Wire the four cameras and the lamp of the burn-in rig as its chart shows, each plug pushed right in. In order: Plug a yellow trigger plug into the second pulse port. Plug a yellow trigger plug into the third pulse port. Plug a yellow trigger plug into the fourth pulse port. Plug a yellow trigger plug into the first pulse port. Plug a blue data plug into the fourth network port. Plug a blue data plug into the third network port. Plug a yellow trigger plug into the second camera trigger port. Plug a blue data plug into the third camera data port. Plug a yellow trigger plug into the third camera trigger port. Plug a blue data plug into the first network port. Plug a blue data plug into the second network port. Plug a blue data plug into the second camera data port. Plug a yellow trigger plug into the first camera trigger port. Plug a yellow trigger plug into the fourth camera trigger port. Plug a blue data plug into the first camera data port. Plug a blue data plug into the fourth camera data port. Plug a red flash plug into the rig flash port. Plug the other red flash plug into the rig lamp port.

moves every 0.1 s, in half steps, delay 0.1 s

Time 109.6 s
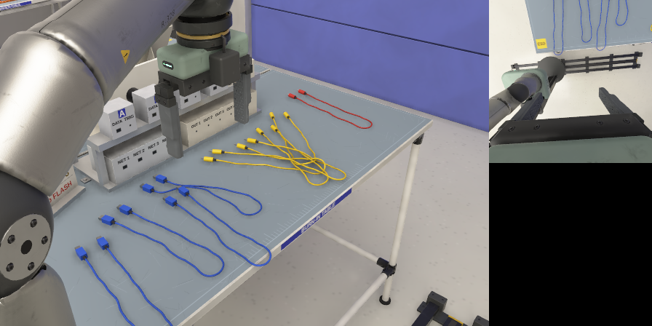C533 R487582388500600500568500573110e455553309

hold
B500498500
B500494500
B500489500
B500483500
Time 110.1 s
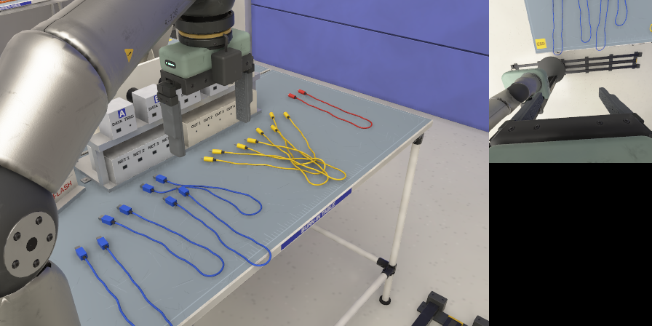C533 R488582389500600500568500573110e455553310

B500476500
B500471500
B500466500
B501461500
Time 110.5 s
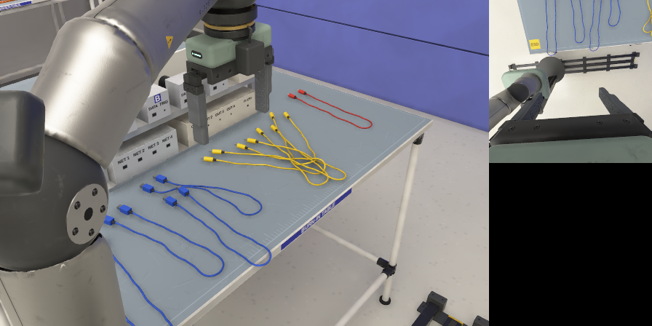C533 R496582398500600500568500573110e462553317

B501456500
B500452500
B500447500
B500443500
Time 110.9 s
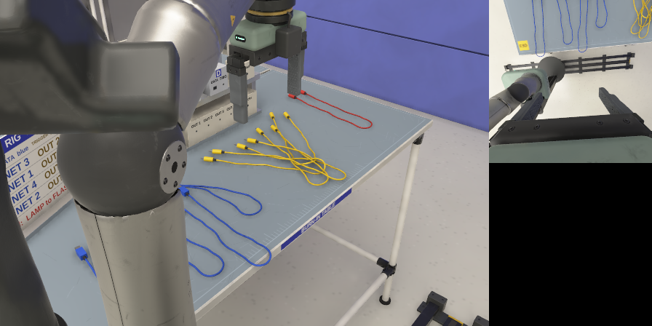C533 R510582412500600500568500573110e475553331

B500440500
B501437501
B501435501
B500433500
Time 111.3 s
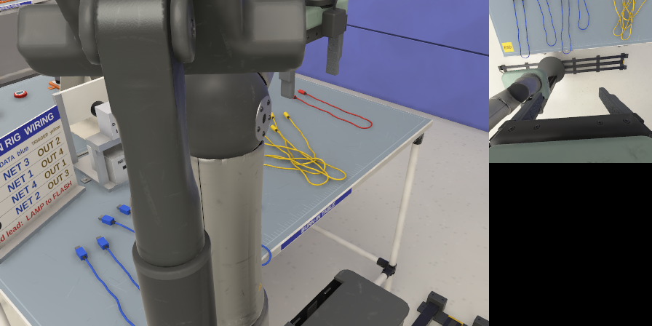C533 R528582432500600500568500573110e493553351

B500430500
B500429500
B500428500
B501427500
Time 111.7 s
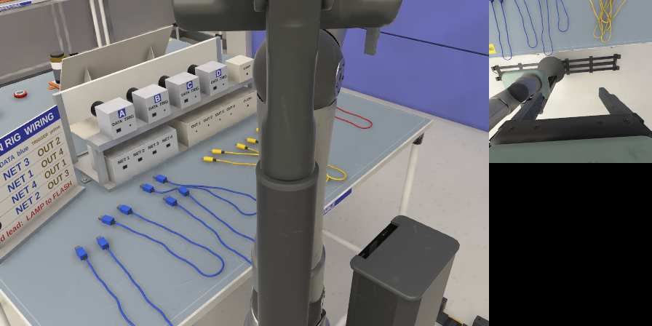C533 R549582455500600500568500573110e514553373

B501428500
B500428500
B500429500
B500431500
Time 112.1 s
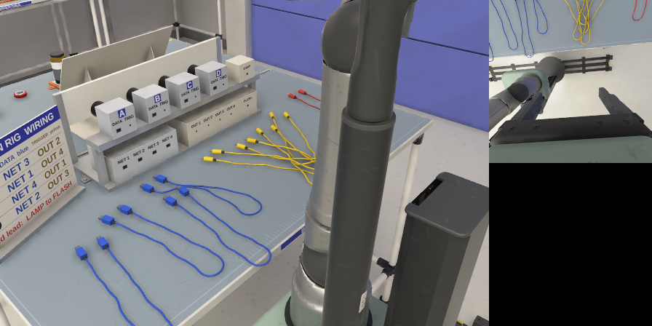C533 R568582476500600500568500573110e536553397

B500433500
B501435500
B501437500
B500440501
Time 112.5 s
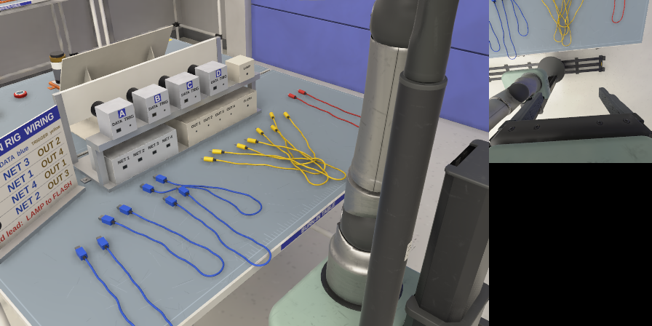C533 R591582501500600500568500573110e556553419

B500444501
B500448500
B500453500
B500457500
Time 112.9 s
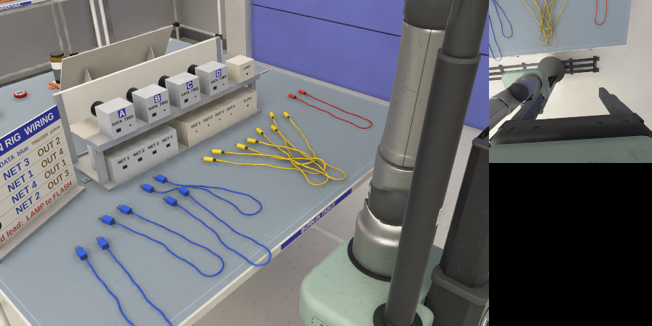C533 R608582518500600500568500573110e573553437

B500462500
B500467500
B500472500
B500478500
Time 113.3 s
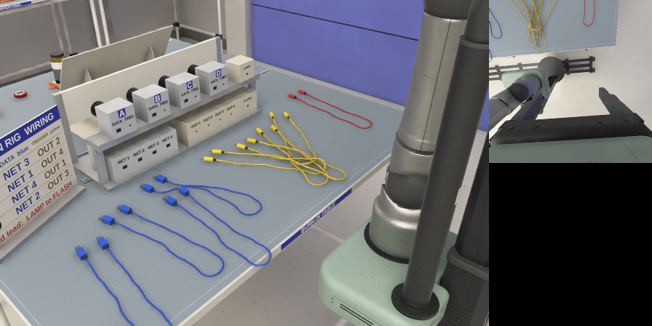C533 R619582530500600500568500573110e585553450

B500483500
B500489500
B500495500
hold
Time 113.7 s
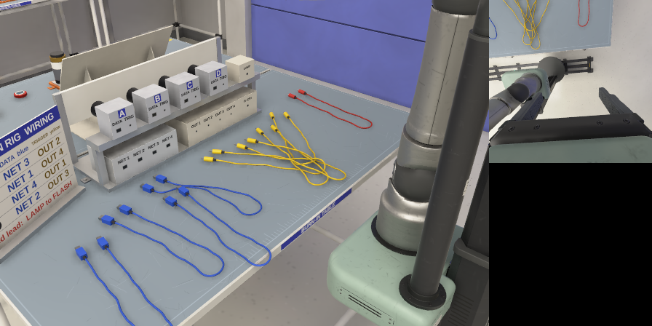C533 R623582535500600500568500573110e591553456

hold
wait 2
R500502500
R500512500e500512500
R500526500e500528500
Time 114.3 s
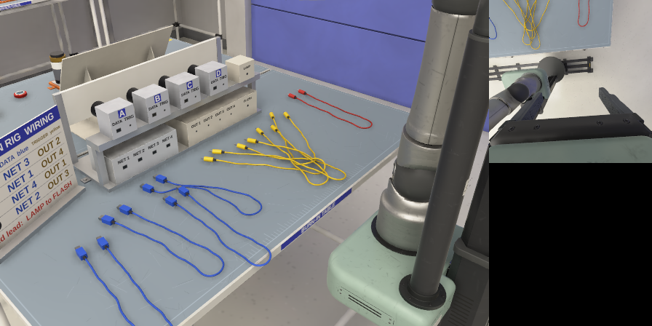C533 R623582535500600500568500573110e591553456

R500540500e500538500
R500550500e499540497
R500548500e499540497
R500542500e501540498
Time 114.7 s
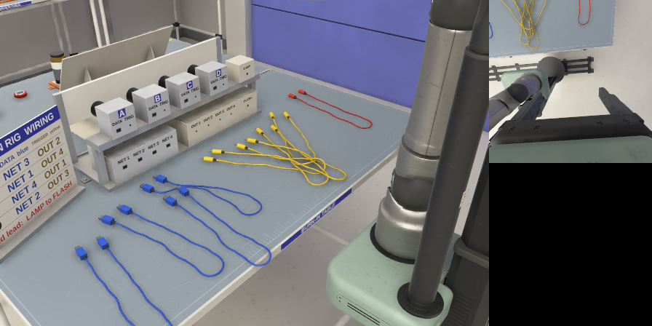C533 R623591535500600500568500573110e591561456

R500538500e500540500
R500538500e500540500
R500538500e500540500
R500536500e499540502
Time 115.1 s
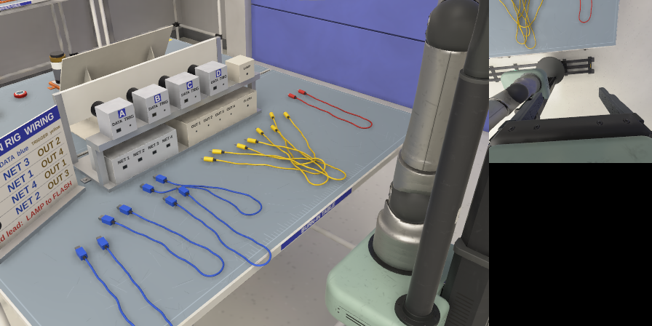C533 R623600535500600500568500573110e591569455

R500524500e500538504
hold
hold
hold
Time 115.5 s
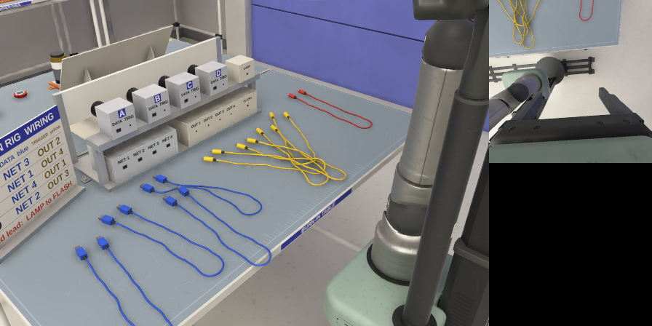C533 R623605535500600500568500573110e591577456

hold
hold
hold
R494502504
R485504515503500499500
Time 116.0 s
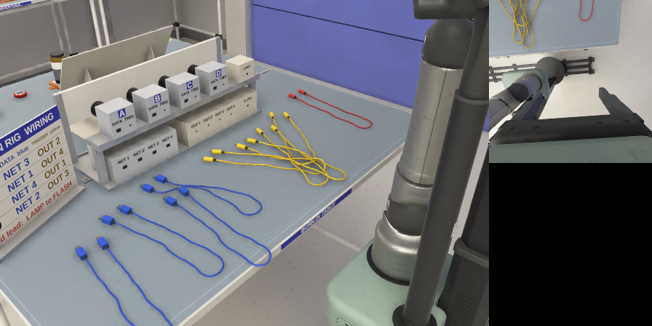C533 R623605535500600500568500573110e591576456

R471508529506500496500
R455510540509502495500
R438512550511502494500
R422514558513502495500
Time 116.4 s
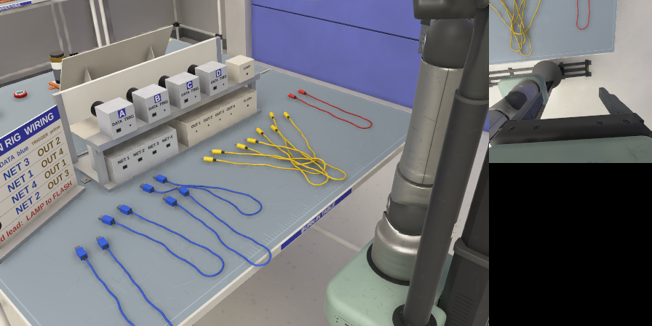C533 R617607541502600504569495573110e590576456

R401516561517502496500e506500502
R382518559520500500500e506500500
R363518553523500503500e501500503
R344516546524500506500e499500502
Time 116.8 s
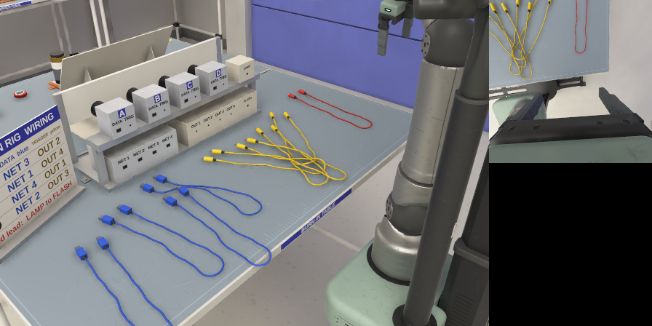C533 R592611555506598518569483570110e591576458

R327514530526498511500e499500502
R317514513525498517500
R310512492522496520500
R310510473520494526500
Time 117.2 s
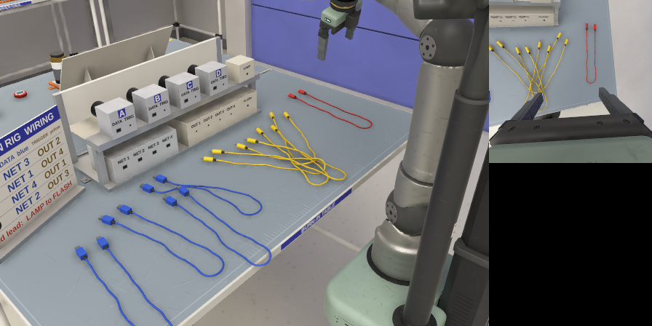C533 R559614561499594533570477567110e590576458

R316510454516494528500e503500499
R325506436512492529500e504500502
R339506424507492529500
R360504416504492528500
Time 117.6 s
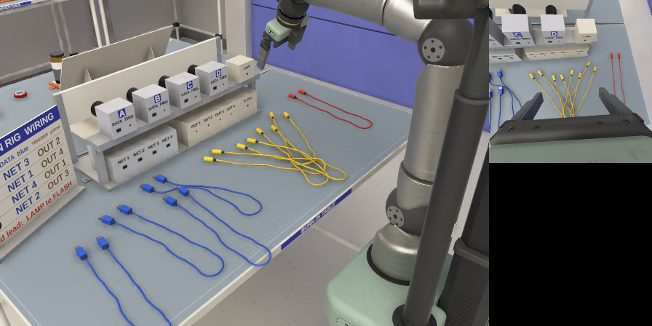C533 R514616550477587544571484568110e590576459

R383502417502492527500
R404502423500492522500
R426500434499492517500
R447500450498494514500
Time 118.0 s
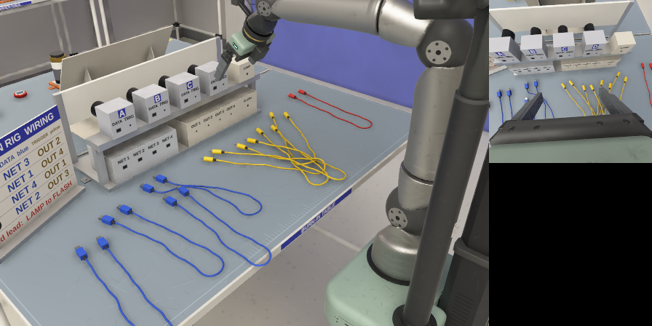C533 R489617532460581543569495572110e589576458

R470500468498496510500
R486500486
R497500497
hold
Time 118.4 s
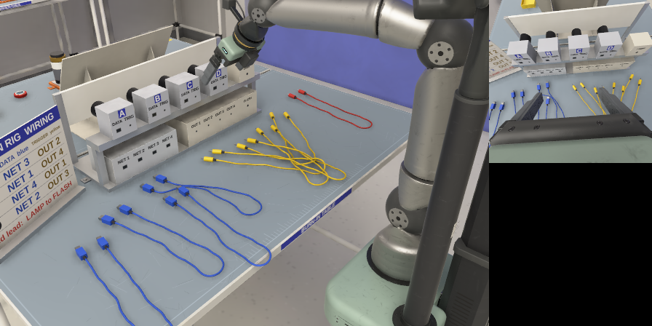C533 R483617526455579542568500574110e589576458

hold
R504520510500498500460
R510542522500496500460
R518564534500496500460
R524580542500494500460
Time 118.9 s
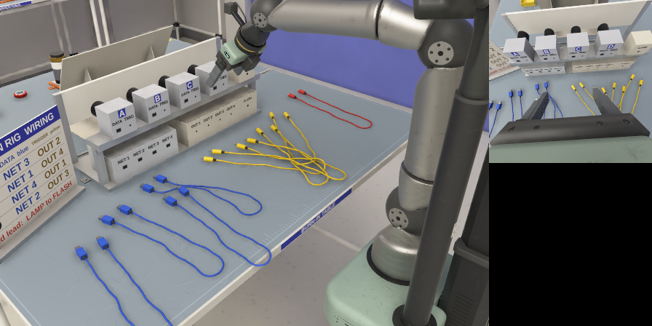C533 R485621529454579541567500575071e589576458

R524590547500492500460
R523590549500492500486
R524590547500492500500
R526592548500492500500
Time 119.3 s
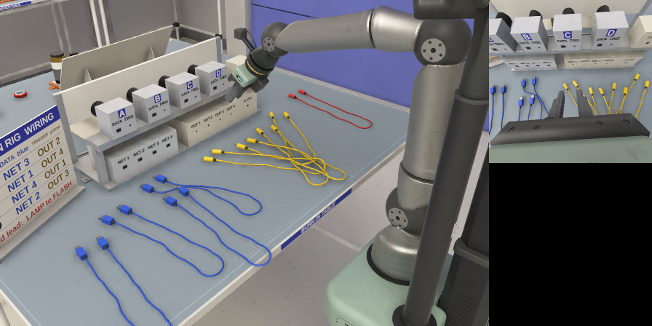C533 R490640539452579539562500578023e588576461

R526590548500492500500
R524590547500492500500
R524590547500492500500
R525584545500492500500
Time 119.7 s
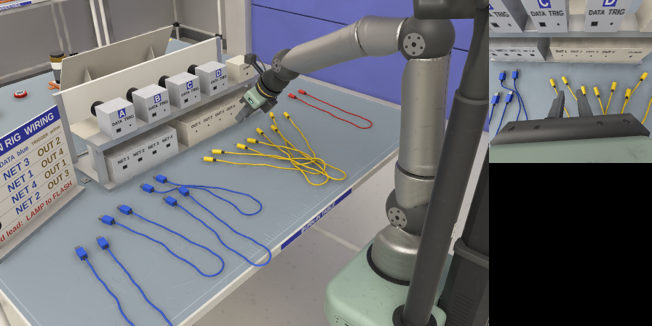C533 R495660549450579535557500582023e583577469

R520568536500492500500
R513548525
R508526512e488504514
hold
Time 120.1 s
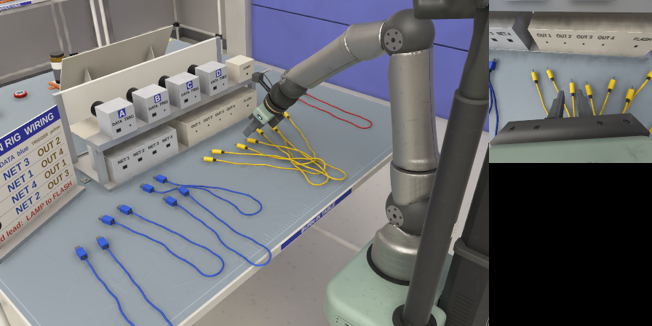C533 R499676557448579533553500584023e578579480

hold
hold
R491514505500498500500
R481530509
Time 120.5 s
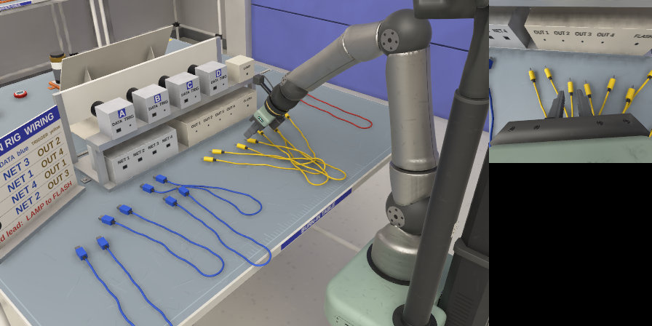C533 R500677558448579533553500585023e577579480

R478544512500498500500
R478548512
R480542511
R486530507
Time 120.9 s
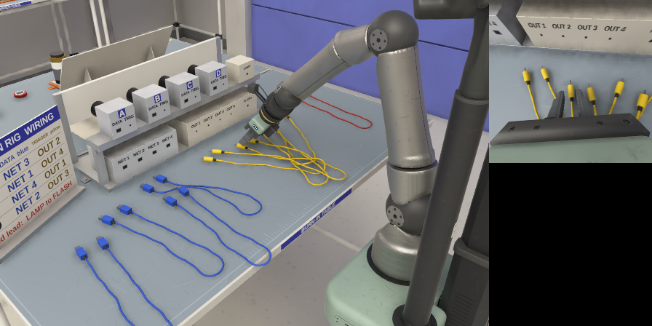C533 R495685560447579532552500585023e573582488

R494516504
hold
hold
hold
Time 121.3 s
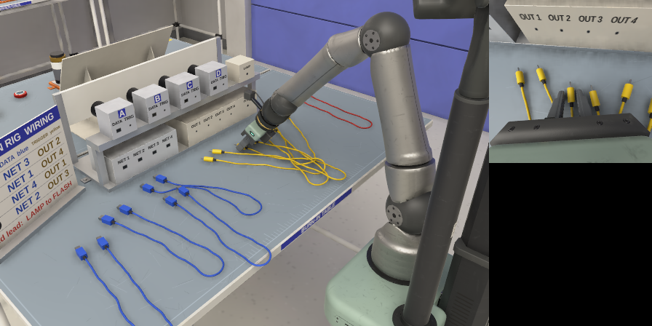C533 R493690561447579532552500585023e571584493

R500500500500500500477
hold
hold
hold
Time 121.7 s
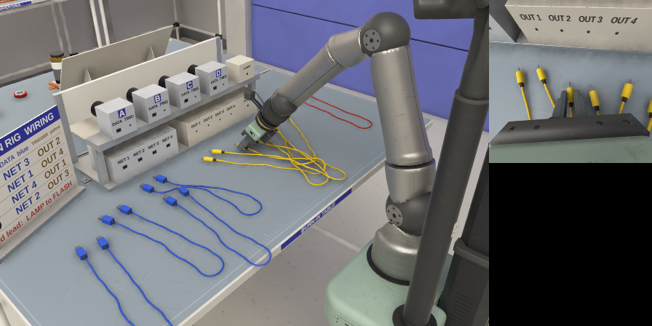C533 R493690561447579532552500585013e571584493

R501496498
R509480495
R512464492
R494454498500508500500
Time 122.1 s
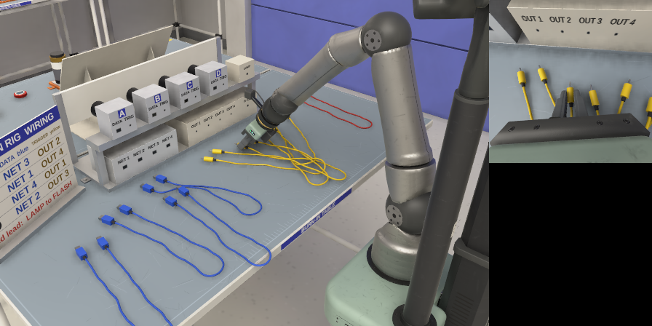C533 R494688561447579532552500585013e572583491

R466454508500516500500
R436468519501522498500
R419486529501524498500
R424496531500518500500
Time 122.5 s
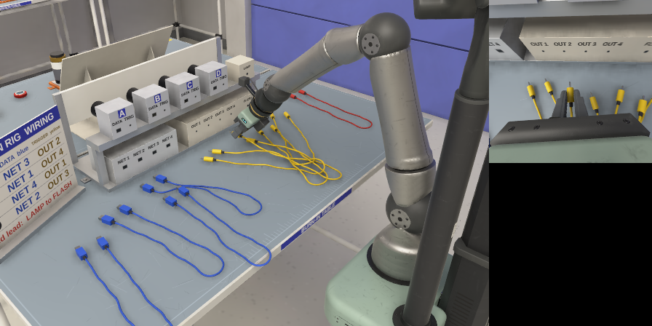C533 R488679562451579537561500580013e566582484

R451496525499510502500
R477498514
R492500503502502501500
hold
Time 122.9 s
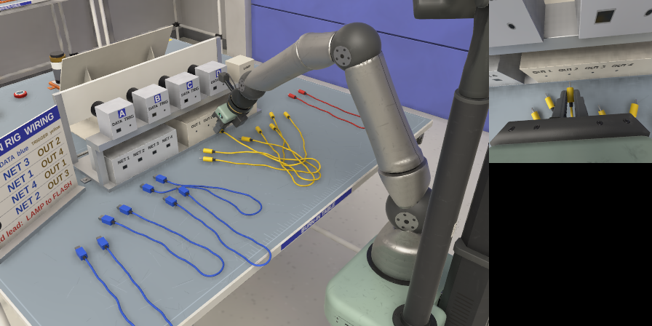C533 R476678567455579541567500574013e555587484

R500500500500500500500
hold
hold
hold
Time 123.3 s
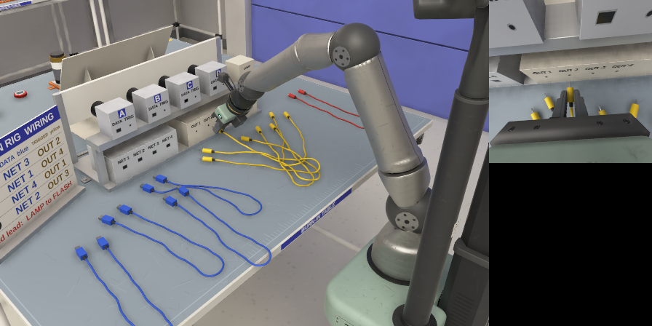C533 R476678567455579542568500574013e554587484

R494500508498500499500
R487502516496500498500
R485502515
R486500512
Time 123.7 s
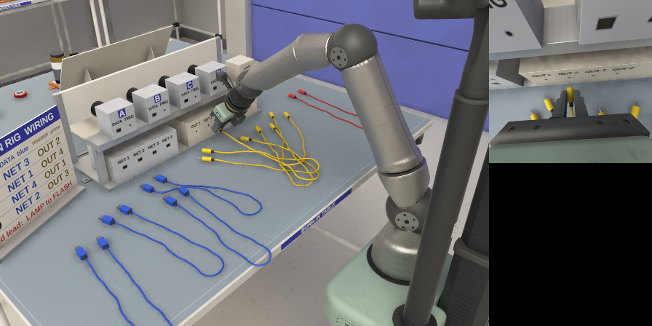C533 R474678569455580540568501574013e553588486

R486498514
R485502515
R482502516
R482502516
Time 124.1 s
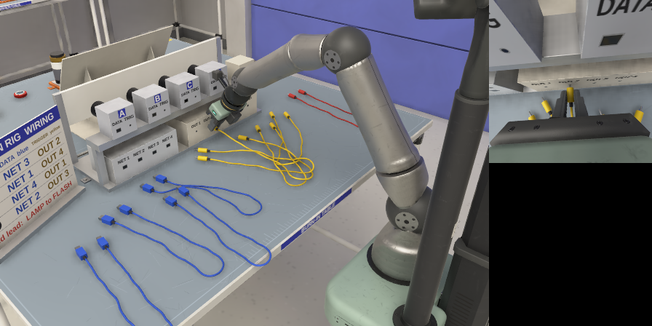C533 R472678571455580540568501574013e550590487

R482502516
hold
R492502508
R496502505
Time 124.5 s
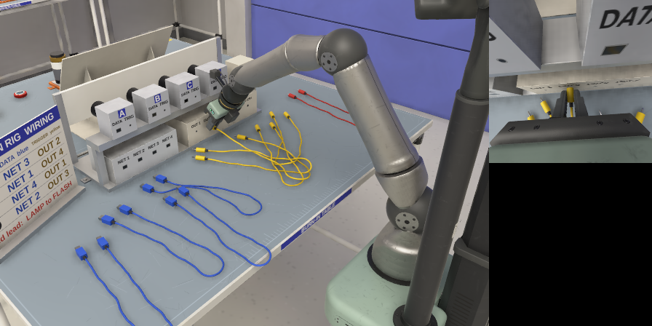C533 R471678573456581539568501574013e549591488

hold
hold
hold
hold
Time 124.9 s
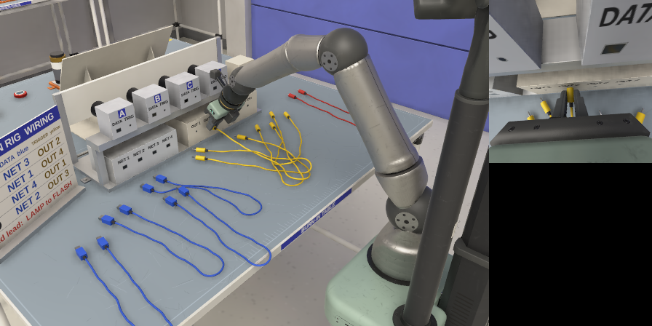C533 R471678573456580540568501574013e549590488

hold
hold
R496502505502500501510
hold
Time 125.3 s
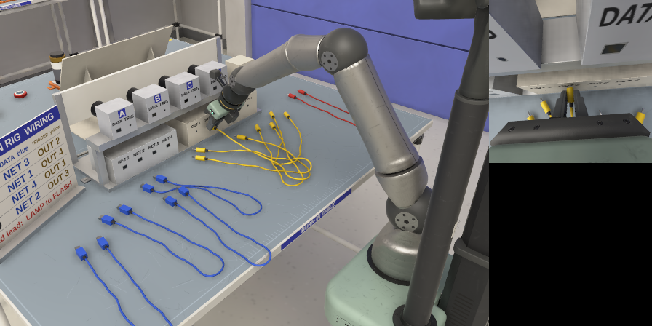C533 R471678573456580540568501574013e549590488

R500502500500500500500
R507488494
R514474486
R531468487500508500500
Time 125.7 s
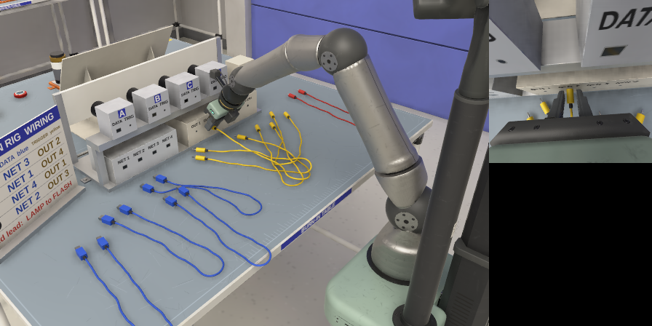C533 R471677573456580540568501574023e550590488

R552470496500518500500
R560484508500526500500
R558500518502532501500
R555510525503534499500
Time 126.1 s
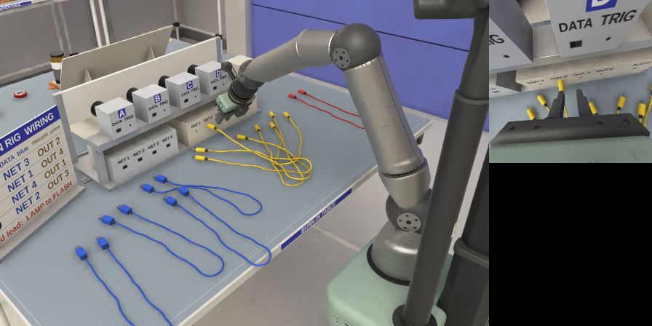C533 R479672571459580544574501567023e554586481

R555512525501534498500
R557512524500534500500
R555510523502532501500
R555510523503532499500
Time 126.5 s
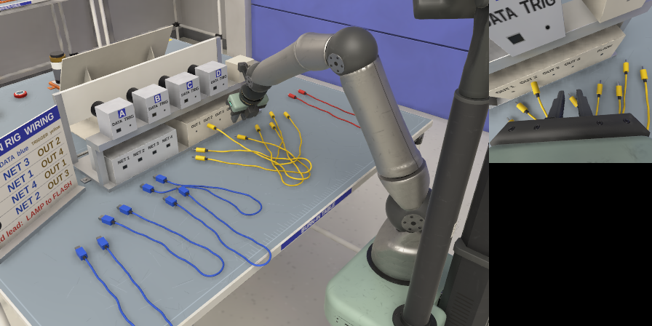C533 R491674576472580553589500546023e551586476

R555512523501532498500
R546510519500528500500
R535508515500520500500
R518504508500512500500
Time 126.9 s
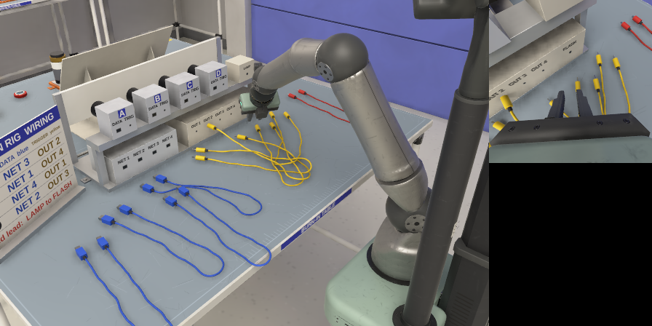C533 R505676582487579560598500521023e546589473

hold
hold
hold
hold
R501514509501498498500
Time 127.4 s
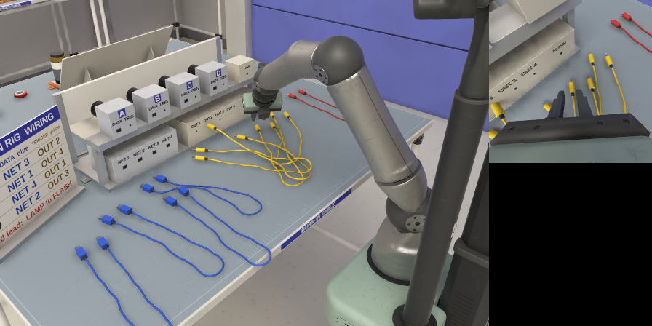C533 R507677583490579560599500516023e544589473

R501530518501496498500
R500544526500494500500
R498548525
R497542523502498501500
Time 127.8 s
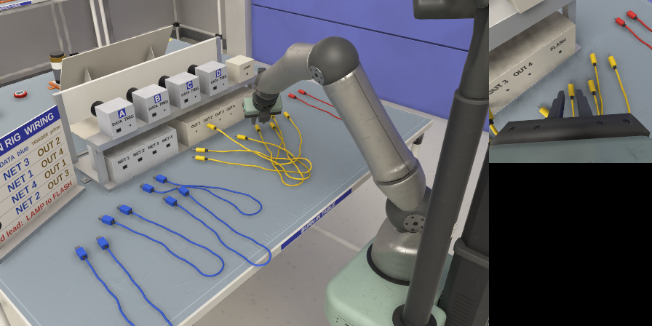C533 R507681585489579560598499518023e542591478

R496532514
R499516508
R499504502
hold
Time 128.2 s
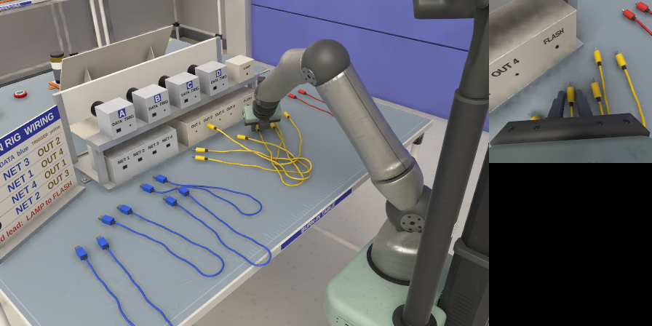C533 R506690590488579561598500520023e540594483

hold
R500500500500500500477
hold
hold
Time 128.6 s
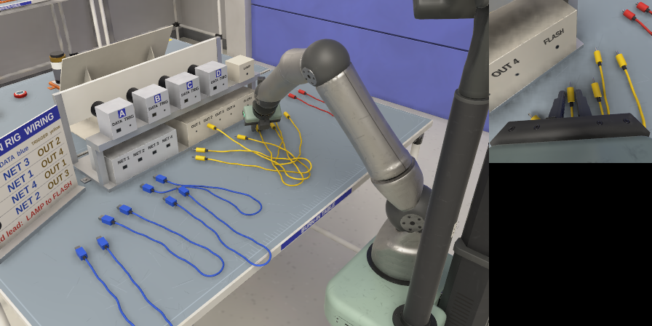C533 R506690590488579561598500520013e540594483

hold
R501496498
R502478490
R503458477500498500500
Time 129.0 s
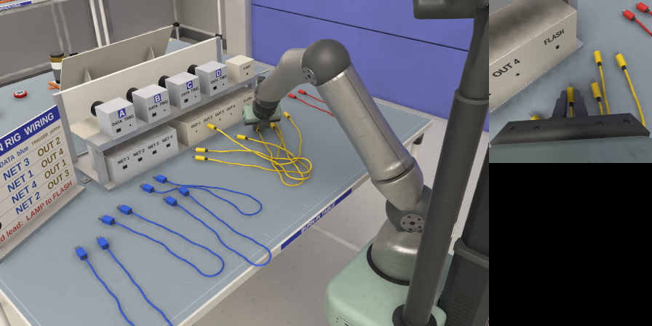C533 R506689590488579561598500520013e540594482

R490452466500486500500
R476462464498474499500
R463478469498468499500
R455490477500464500500
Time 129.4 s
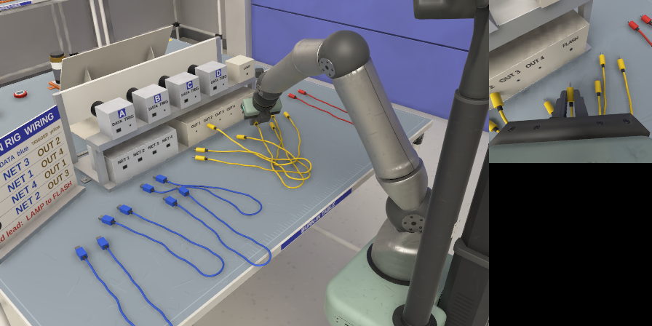C533 R503680582480579558595500533013e548588478

R454496481500462500500
R456496482499460502500
R454494481499460502500
R453494483499462502500
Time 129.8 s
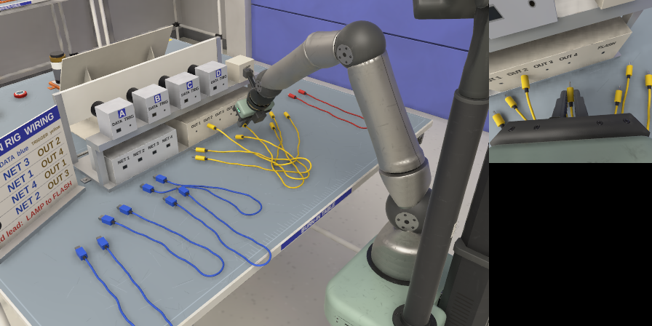C533 R494679578466579551583499555013e557586484

R456496492500470500500
R464498502500480500500
R480500502
R493500501499498502500
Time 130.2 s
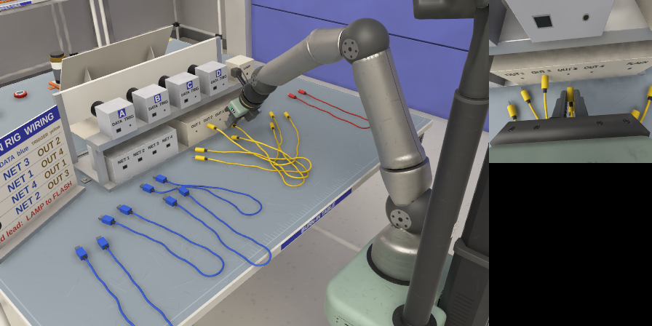C533 R484678577455579542568500573013e561586491

hold
R500500500
hold
hold
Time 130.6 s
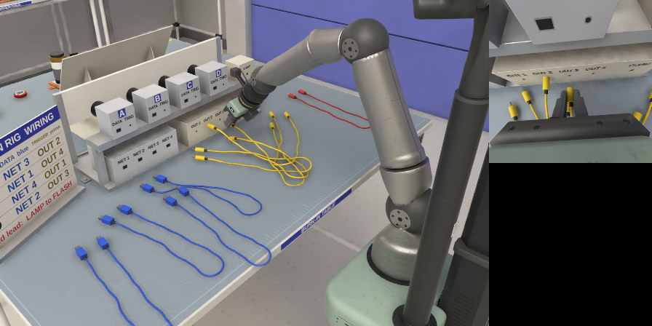C533 R484678577455579542568500573013e561587492

R496500505
R489500511501500503500
R486500514
R488500514
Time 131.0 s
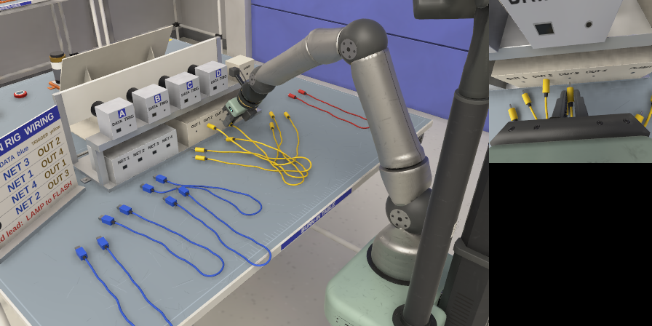C533 R483678578454578542568501573013e560587493

R488502514
R485500515
R482500518
R482500516502500501500
